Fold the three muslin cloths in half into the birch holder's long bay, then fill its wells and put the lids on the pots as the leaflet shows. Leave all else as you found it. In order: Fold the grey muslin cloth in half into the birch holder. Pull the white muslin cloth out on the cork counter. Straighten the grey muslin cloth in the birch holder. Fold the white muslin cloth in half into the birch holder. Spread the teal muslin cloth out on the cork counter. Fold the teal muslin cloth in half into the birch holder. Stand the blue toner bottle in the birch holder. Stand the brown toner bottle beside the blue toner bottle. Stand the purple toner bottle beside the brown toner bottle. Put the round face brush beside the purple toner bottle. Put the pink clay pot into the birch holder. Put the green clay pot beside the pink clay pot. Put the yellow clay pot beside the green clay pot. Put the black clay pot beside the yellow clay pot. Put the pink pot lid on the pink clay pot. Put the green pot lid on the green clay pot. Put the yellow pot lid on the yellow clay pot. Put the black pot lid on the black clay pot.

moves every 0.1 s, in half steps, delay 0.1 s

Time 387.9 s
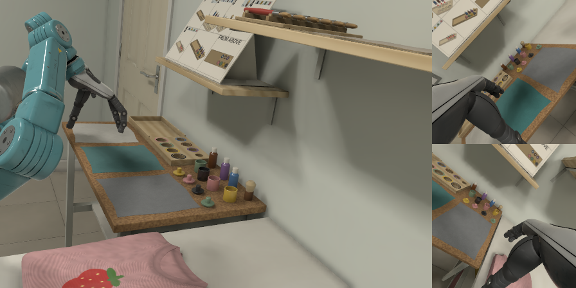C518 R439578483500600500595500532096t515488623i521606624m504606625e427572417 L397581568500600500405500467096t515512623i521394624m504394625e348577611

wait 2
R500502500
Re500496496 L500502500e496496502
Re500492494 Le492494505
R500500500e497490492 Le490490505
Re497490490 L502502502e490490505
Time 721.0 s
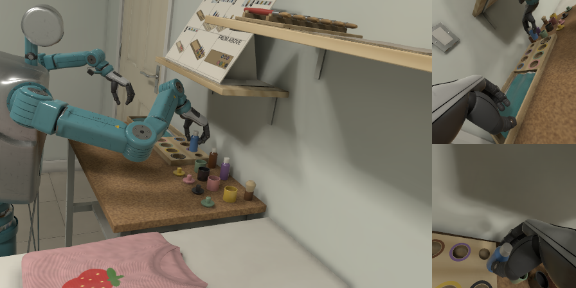C518 R497617608500597526600500501025t515526624i521566625m504565625e458599530 L412612682517598500402517502023t515472624i521435625m504434625e311586695

R472500576500516498500
R474500576500516498500e478480580
R474502576500516500500e472478580
R474502576500514500500e466478581
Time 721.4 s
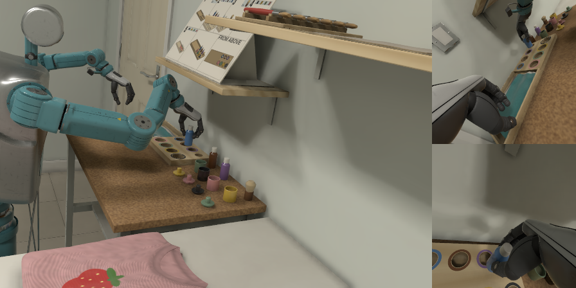C518 R492618622502597526600500491025t515526624i521566625m504565625e454597544 L412612682517598500402517502023t515472624i521435625m504434625e311586695

R472502576500514500500e458476581
R472502576500514500500e452464580
R474504576502514498500e446454578
R477510564502512498500e447460568
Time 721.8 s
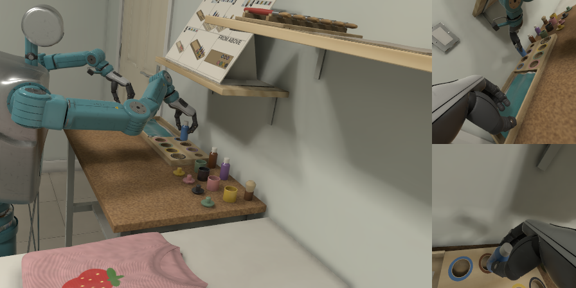C518 R486618638504597525598501480025t515526624i521566625m504565625e446591561 L412611682517598500402517502023t515472624i521435625m504434625e311586695

R480514552500510500500e444470556
R485514537500506500500e453480546
R488510527e464488531
R495506512502502498500
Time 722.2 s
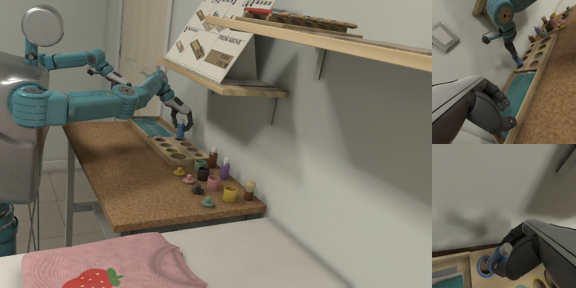C518 R481621650506597524596500473025t515526624i521566625m504565625e434584574 L412612682517598500402517502023t515472624i521435625m504434625e311586695

hold
hold
hold
hold
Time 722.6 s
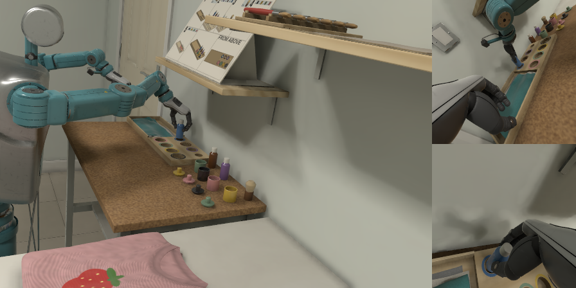C518 R481622651508596525596500473025t515526624i521566625m504565625e432583576 L412612682517598500402517502023t515472624i521435625m504434625e311586695

hold
R502502502t500515496i500491498
R502506502
R502508502
R502510502e496494502
R500510500e500494504
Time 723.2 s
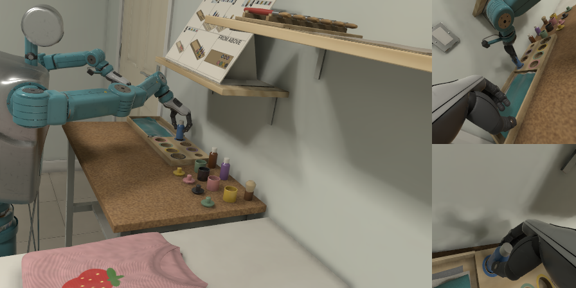C518 R481623651507597525596500473024t515526624i521566625m504565625e431583576 L412612682517598500402517502023t515472624i521435625m504434625e311586695

R500508498e502498502
R500510498e504502502
R500510500e504500500
R500510500
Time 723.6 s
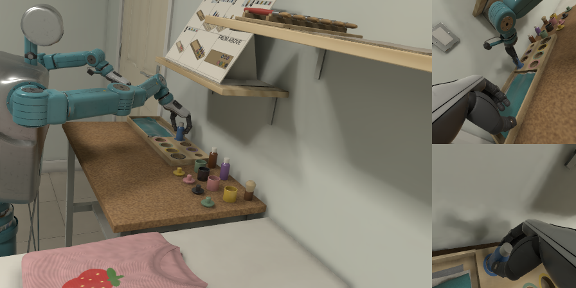C518 R481625651508597525596500472024t514526624i521566625m504565625e431583576 L412612682517598500402517502023t515472624i521435625m504434625e311586695

R500510500
R500510500
R500510500
R500510500
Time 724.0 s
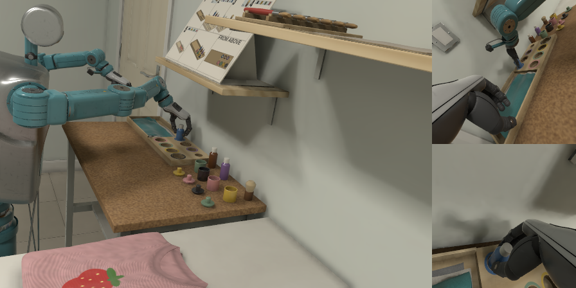C518 R481627651508596525596500473024t514526624i521566625m504565625e432584576 L412612682517598500402517502023t515472624i521435625m504434625e311586695

R500508500
R500500500
hold
hold
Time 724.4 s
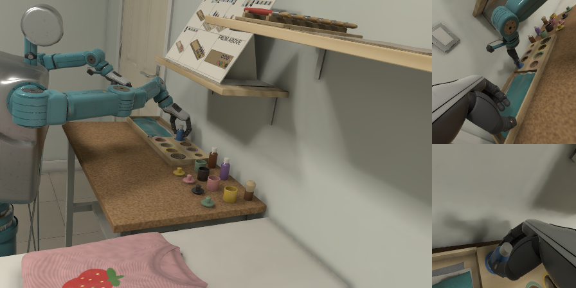C518 R481628651508596525596499473024t515526624i521566625m504565625e432584576 L412612682518598500402518502023t515472624i521435625m504434625e311586695

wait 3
Rt501508499i500495499m500497499
Rt501500500i500499500m500499500
Rt500499500i500501500m500501500
Rt500499500i500502500m500502500
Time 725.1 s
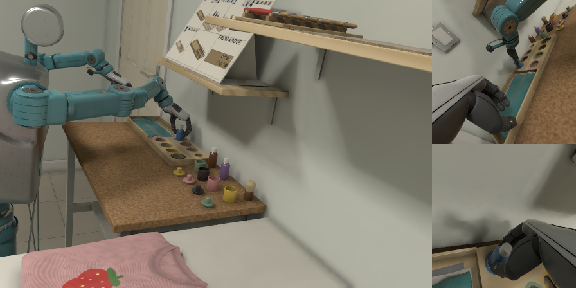C518 R481628651508596525596499473026t515524624i521566625m504565625e432584576 L412612682517598500402517502023t515472624i521435625m504434625e311586695

Rt500499500i500503500m500503500
Rt500498500i500503500m500503500
Rt500491500i500509500m500510500
Rt500492500
Rt500495500
hold
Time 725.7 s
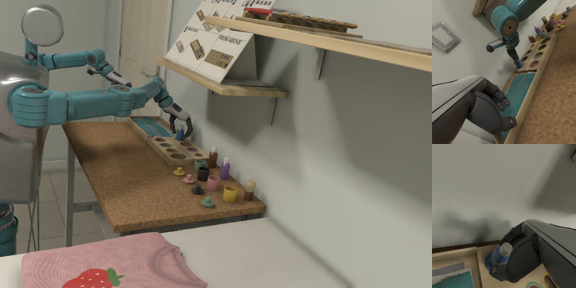C518 R481628651508596525596500473043t515517624i522575625m503575625e432584576 L412612682517598500402517502023t515472624i521435625m504434625e311586695

Rm501501500
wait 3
R498494500
R498484500
R500470498502500500500
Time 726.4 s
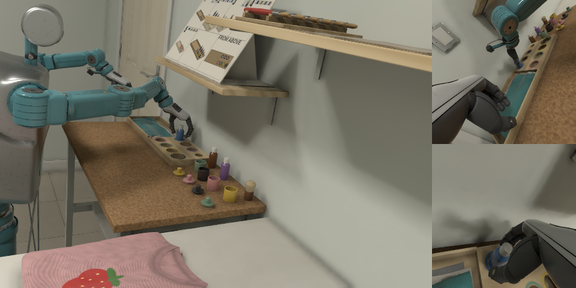C518 R481627651508596525596500473046t515516624i522577625m504577625e432584576 L412612682517598500402517502023t515472624i521435625m504434625e311586695

R500460496
R503454486504502500500
R508454471506506500500e539474463
R518466452504510500500e548476450
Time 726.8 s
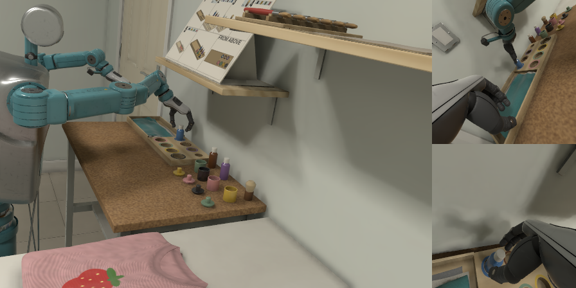C518 R481620650508596527596500472046t515516624i522577625m504577625e434581573 L412612682518598500402518502023t515472624i521435625m504434625e311586695

R528484440504512500500e552488444
R531498433504512500500e553500436
R533500429504512500500
R533500429502512500500
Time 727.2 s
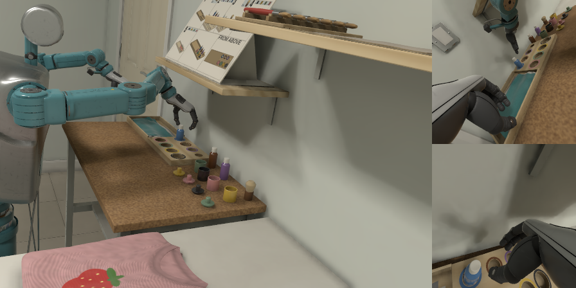C518 R486615639511595530593500465046t515516624i522577625m504577625e445578561 L412612682518598500402518502023t515472624i521435625m504434625e311586695

R535500433502514500500
R537502435502514500500
R539502435500512500500
R543502437500512500500e520498452
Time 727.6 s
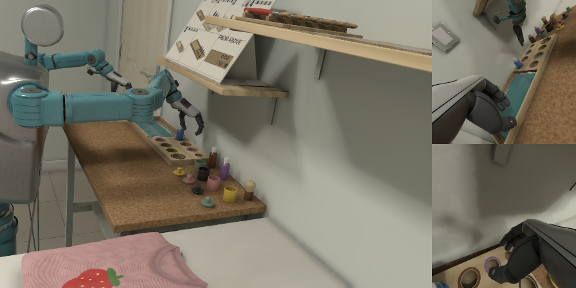C518 R494615625515594531590500456046t515516624i522577625m504577625e453579549 L412612682518598500402518502023t515472624i521435625m504434625e311586695

R546504438500512500500e517496457
R546504440500512500500
R546504440500512500500
R542504445500512500500
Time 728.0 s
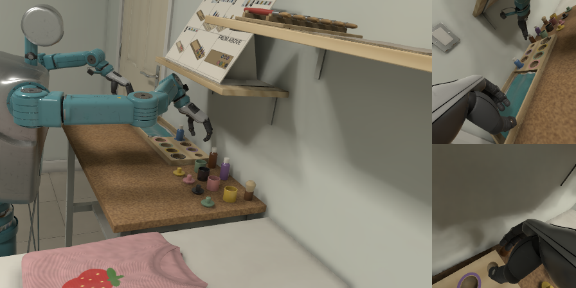C518 R505616610518594529585500447046t515516624i522577625m504577625e458580537 L412611682518598500402518502023t515472624i521435625m504434625e311586695

R537502453498510500500
R529502462498508500500
R522502472
R515502483500504500500
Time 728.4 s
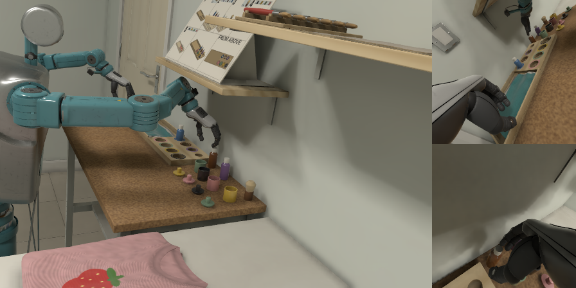C518 R511616601519594527581500442046t515516624i522577625m504577625e459580534 L412612682517598500402517502023t515472624i521435625m504434625e311586695

hold
hold
hold
hold
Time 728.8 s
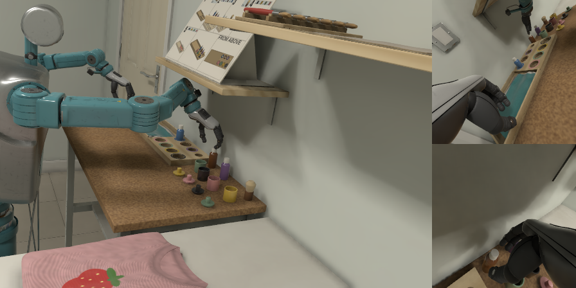C518 R513616599520594527580500441046t515516624i522577625m504577625e459581532 L412612682517598500402517502023t515472624i521435625m504434625e311586695

R504504500
R510508501
R516516505500498498500
R518522505
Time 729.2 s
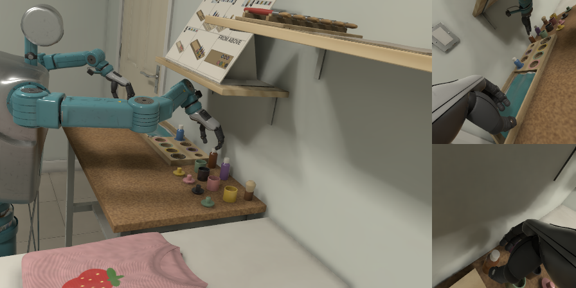C518 R515618599520594527581500441046t515516624i522577625m504577625e459581533 L412612682517598500402517502023t515472624i521435625m504434625e311586695

R514532505e498508504
R508538501502500500500
R504538502
R502534500
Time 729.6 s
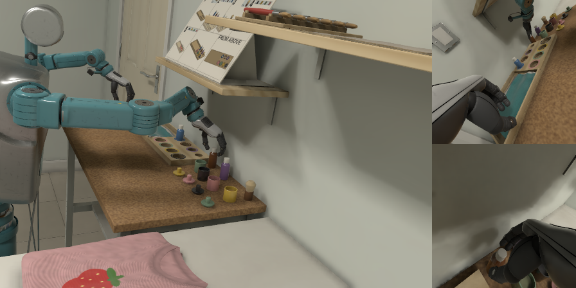C518 R517626600520594528581500441046t515516624i522577625m504577625e459584534 L412612682517598500402517502023t515472624i521435625m504434625e311586695

R502524500
R500516500
R500510500
hold
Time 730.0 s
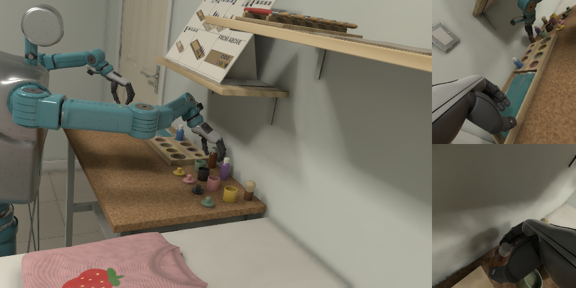C518 R518630600520594528581500441046t515516624i522577625m504577625e459586534 L412612682517598500402517502023t515472624i521435625m504434625e311586695

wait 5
R502498498
hold
R500500500
hold
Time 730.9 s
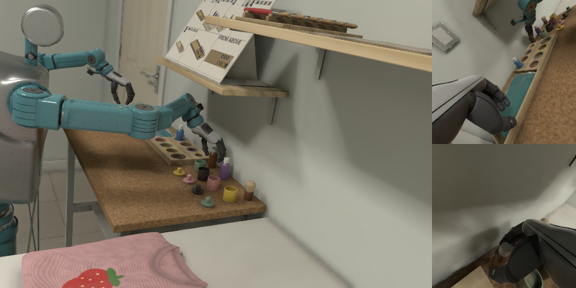C518 R518629600520594528581500441046t515516624i522577625m504577625e459586534 L412612682517598500402517502023t515472624i521435625m504434625e311586695

hold
Rt500505500i500495500m500495500
hold
Rt500505500i500495500m500495500
Rt500504500i500495500m500495500
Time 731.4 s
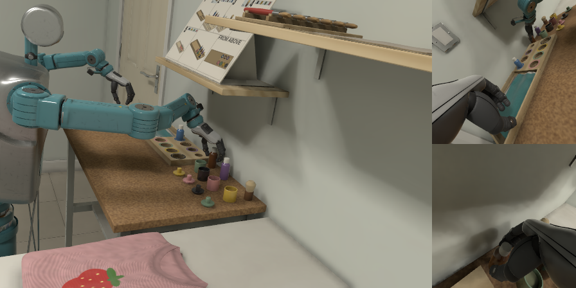C518 R518630600520594528581500441037t515520624i522572625m504573625e459586534 L412612682517598500402517502023t515472624i521435625m504434625e311586695

Rt500504500i500495500m500495500
Rt500504500i500495500m500495500
Rt500504500i500495500m500495500
Rt500504500i500495500m500495500
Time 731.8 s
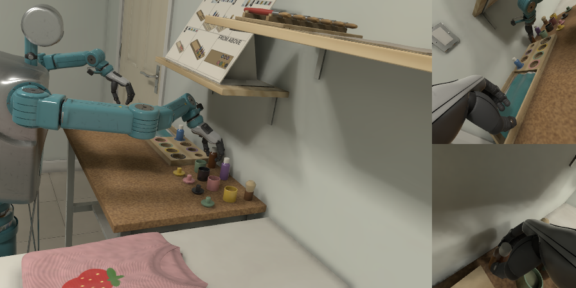C518 R518630600520594528581500441028t515524624i522567625m504568625e459586534 L412612682517598500402517502023t515472624i521435625m504434625e311586695

Rt500501500i500499500m499500500
Rt501507498i499496499m500499499
Rt501514496i499493497m500497498
Rt501517496i499490497m500495498
Rt501515496
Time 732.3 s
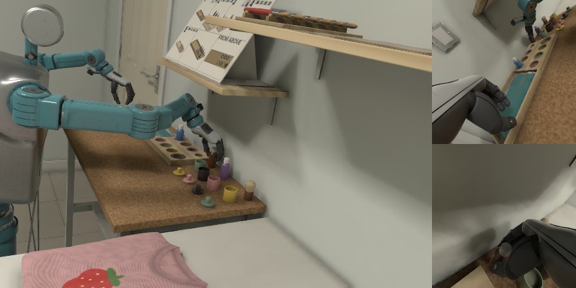C518 R518630600520594528581500441026t515525624i521566625m504566625e459586534 L412612682517598500402517502023t515472624i521435625m504434625e311586695

Rt501515496i500490497m500495498
Ri500489497
hold
hold
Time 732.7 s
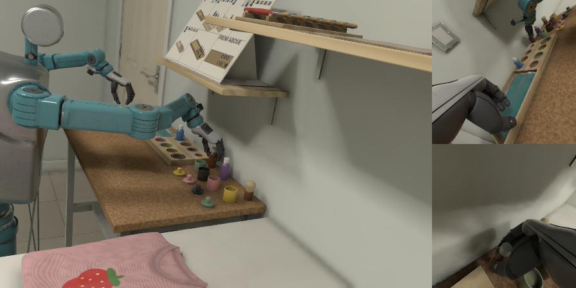C518 R518630600520594528581500441024t515526624i522565625m504566625e459586534 L412612682517598500402517502023t515472624i521435625m504434625e311586695

Rt501512497i499491498m501495499
Rt500510498i499493498m501496499
hold
Rm500496499
hold
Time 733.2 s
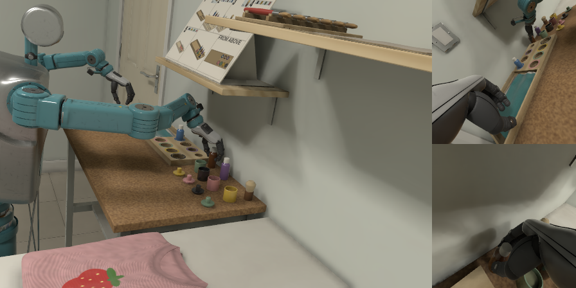C518 R518630600520594528581500441025t515526624i521565625m504566625e459586534 L412612682517598500402517502023t515472624i521435625m504434625e311586695

hold
R500490498
R498476498500498500500
R498462498500496500500
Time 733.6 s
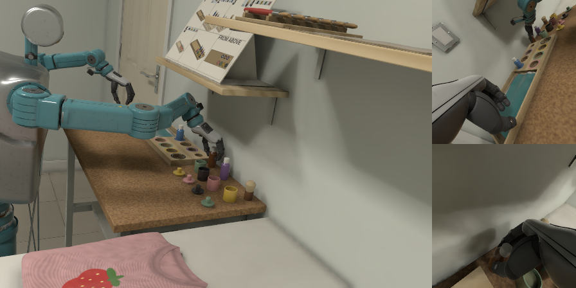C518 R518628600520594528581500441025t514525624i521565625m504566625e459586534 L412612682517598500402517502023t515472624i521435625m504434625e311586695

R494454502500496500500
R481458519498492500500
R467470541498488500500
R458486557500484500500e492488529
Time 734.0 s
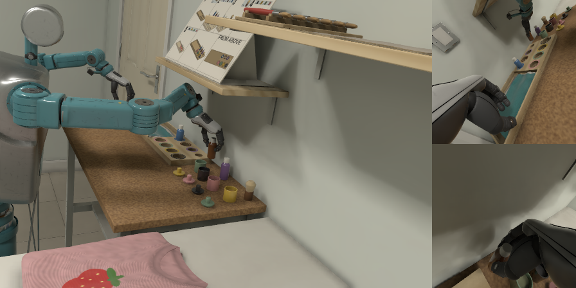C518 R515620602519594528584500446025t514525624i521565625m504566625e459582533 L412611682517598500402517502023t515472624i521435625m504434625e311586695

R456494561500484500500e490490533
R454498562500484500500e491496535
R455502564500484500500e489500537
R455502564500484500500e485500539
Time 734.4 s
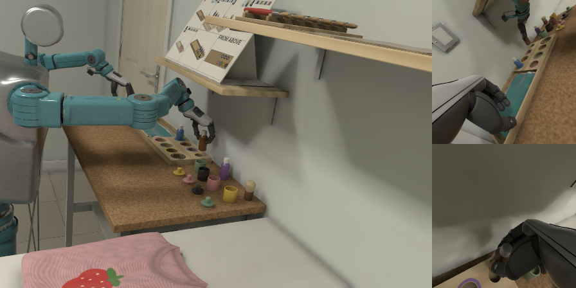C518 R505619615515594530590500456025t514525624i521565625m504566625e457581540 L412612682517598500402517502023t515472624i521435625m504434625e311586695

R455500564500484500500e483498541
R455502564502486500500
R456506561502486502500
R462508555500488502500
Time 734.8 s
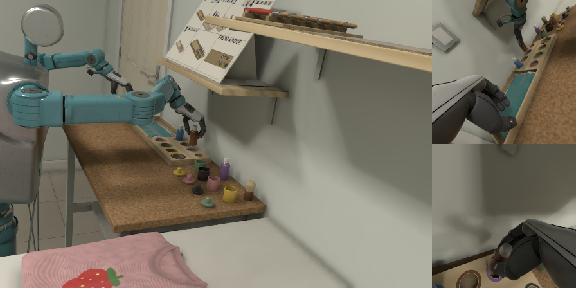C518 R495619629512594532594500466025t514525624i521565625m504566625e453581549 L412612682517598500402517502023t515472624i521435625m504434625e311586695

R469510544500490500500
R478512534
R486510523500496500500
R493506511
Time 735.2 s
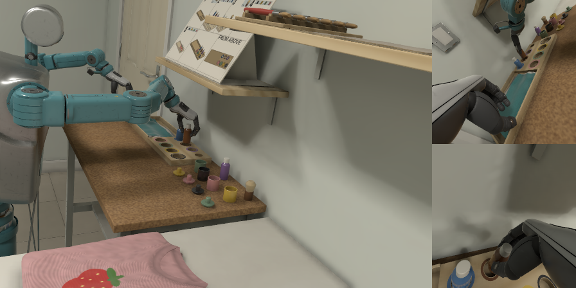C518 R489621637510594533596500471025t514525624i521565625m504566625e450582556 L412612682517598500402517502023t515472624i521435625m504434625e311586695

hold
R500500500
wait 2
R500500500t502511498
R500502502
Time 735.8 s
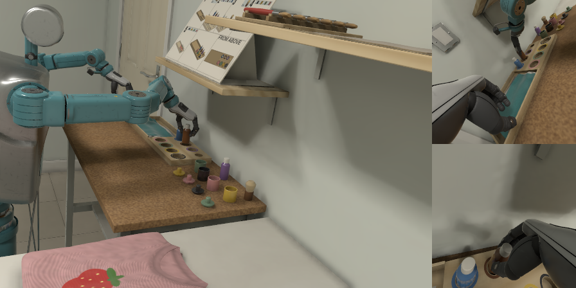C518 R489622638509594533596500472025t514525624i521565625m504566625e449583557 L412612682517598500402517502023t515472624i521435625m504434625e311586695

R500506502
R500508500
R502510500
R502510500
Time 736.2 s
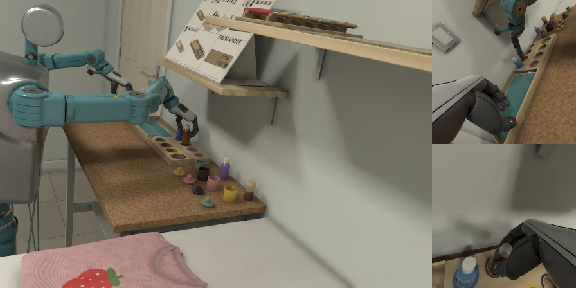C518 R489623639509594533596500472025t515525624i521565625m504566625e449583557 L412612682517598500402517502023t515472624i521435625m504434625e311586695

R500510500
R498510498
R500510500
R500510500
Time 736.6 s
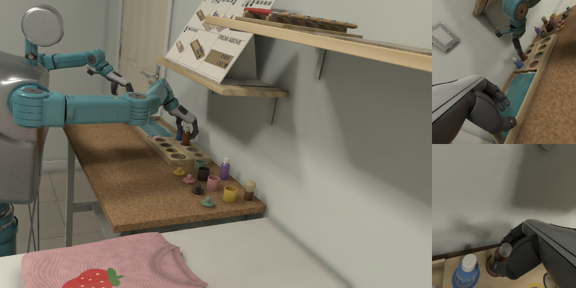C518 R489625639509594533596500472025t515525624i521565625m504566625e449584557 L412612682517598500402517502023t515472624i521435625m504434625e311586695

R500510500
R500510500
R500510500
R500510500
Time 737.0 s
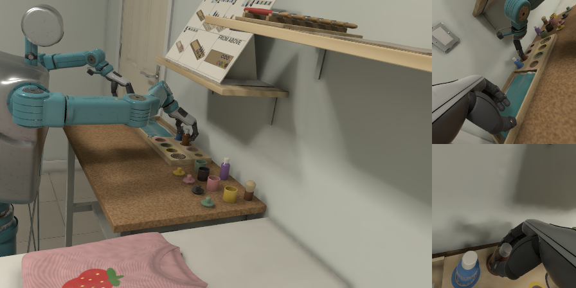C518 R489627639509594533596500472025t515525624i521565625m504566625e449586557 L412612682517598500402517502023t515472624i521435625m504434625e311586695

R500508500
R500500500t500513497i499492498
hold
R500500500
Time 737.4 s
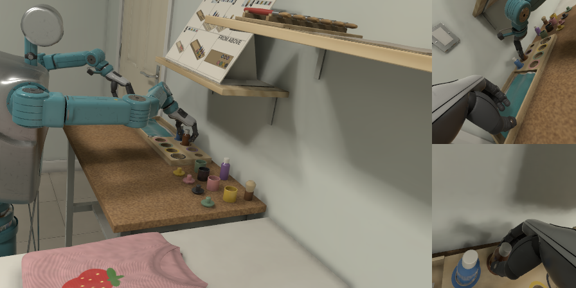C518 R489628639509594533596500472025t516525625i521565625m504566625e449586557 L412612682518598500402518502023t515472624i521435625m504434625e311586695

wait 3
Rt500510498i500494499
Rt500503500i500498500m500499500
Rt500499500i500501500m500501500
Rt500499500i500501500
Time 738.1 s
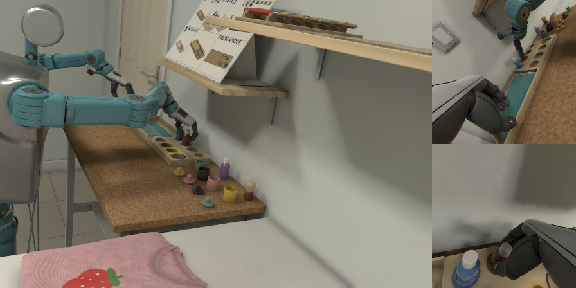C518 R489628639509594533596500472028t515524625i521566626m504567625e449586557 L412612682517598500402517502023t515472624i521435625m504434625e311586695

Rt500498500i500502500m500502500
Rt500498500i500503500m500503500
Rt500495500i500506500m500506500
Rt500493500i500509500m500509500
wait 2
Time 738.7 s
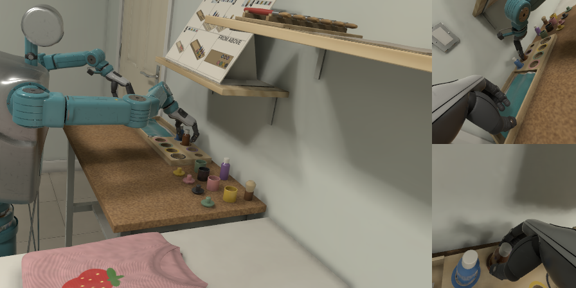C518 R489628639509594533596500472041t515518625i521574626m504575625e449586557 L412612682517598500402517502023t515472624i521435625m504434625e311586695

hold
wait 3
R500498500
R500490500
R498478498
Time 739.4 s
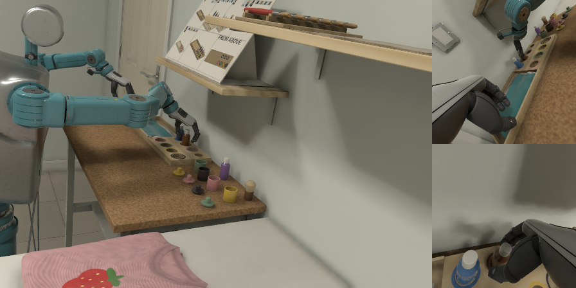C518 R489627639509594533596500472046t515516625i521577626m504577625e449586557 L412612682517598500402517502023t515472624i521435625m504434625e311586695

R498462498
R500452494
R509452481500504498500
R519462460500508498500
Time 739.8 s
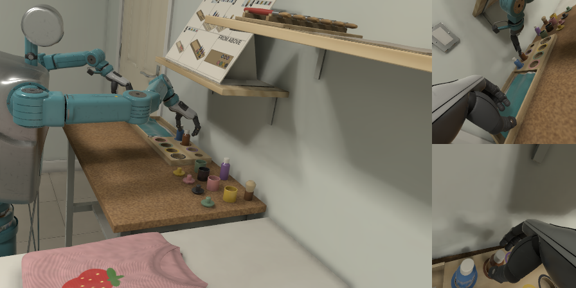C518 R489619638509594533596500472046t515516625i521577626m504577625e449583557 L412612682518598500402518502023t515472624i521435625m504434625e311586695

R530478444500510500500
R535492435500510500500e526494448
R537500431500512500500e526496446
R537500431500512500500
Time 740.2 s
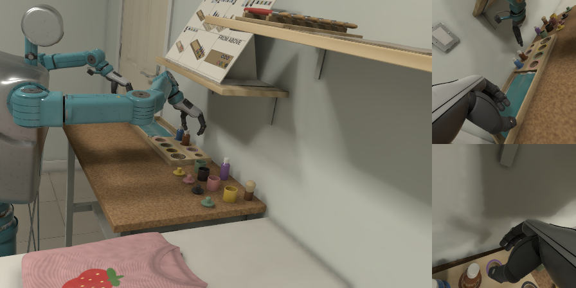C518 R495615626513594532594499465046t515516625i521577626m504577625e453580549 L412612682518598500402518502023t515472624i521435625m504434625e311586695

R539500431500512502500
R541500431500512502500
R541500431500512500500
R541502431500512500500
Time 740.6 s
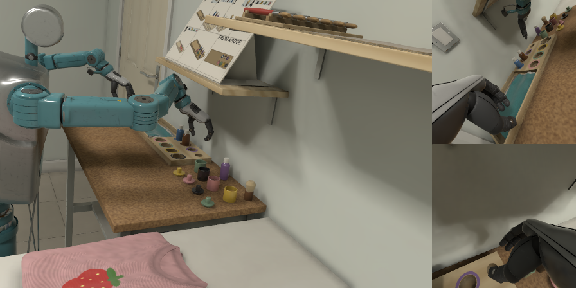C518 R504615611515594531590500457046t515516625i521577626m504577625e458581537 L412611682518598500402518502023t515472624i521435625m504434625e311586695

R541504433500510500500e508498449
R541504433500510500500
R541500435500510500500
R543504435498510500500
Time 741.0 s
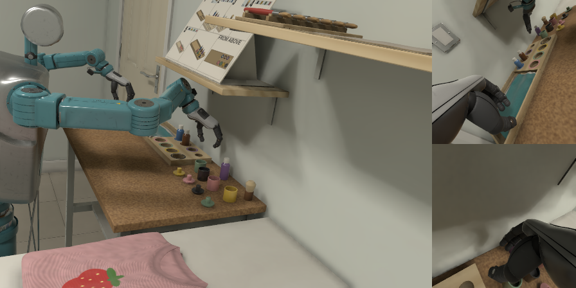C518 R513616596517594530587500450046t515516625i521577626m504577625e460581527 L412611682518598500402518502023t515472624i521435625m504434625e311586695

R545504434498510500500
R541502435500510500500
R536502441500508500500e501496464
R530502452500508500500
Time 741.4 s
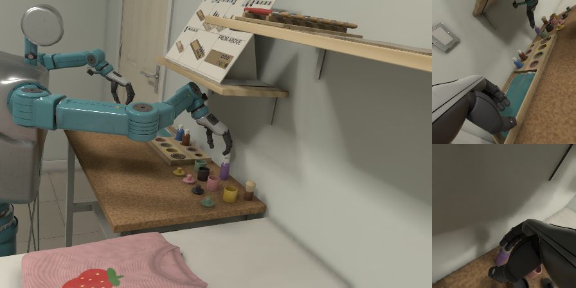C518 R523616581519594528583500444046t515516625i521577626m504577625e461582517 L412612682518598500402518502023t515472624i521435625m504434625e311586695

R523502464
R516500475500504500500
R509500485
hold
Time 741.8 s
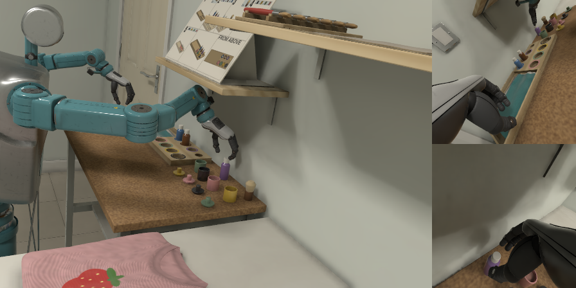C518 R527616575520594528581500441046t515516625i521577626m504577625e461582514 L412611682518598500402518502023t515472624i521435625m504434625e311586695

hold
hold
R502504502
R506510504
R508520505
